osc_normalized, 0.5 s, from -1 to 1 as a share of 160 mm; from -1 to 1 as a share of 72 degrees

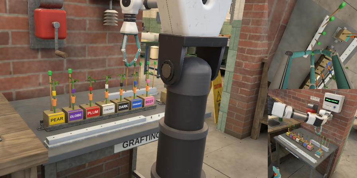R 652 -199 182, 0 0 -100, -99 -12 0, 7, tips 0 -9 198, 8 5 199, -10 6 198. Camera -446 414 401, 83 -49 -27, -50 -86 5

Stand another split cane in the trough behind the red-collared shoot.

[0.007, 0.019, 0.136, 0.000, 0.000, 0.000, 1.00, 0.000, 0.000, 0.000, 0.000, 0.000, 0.000, 0.000, 0.000, 0.000]
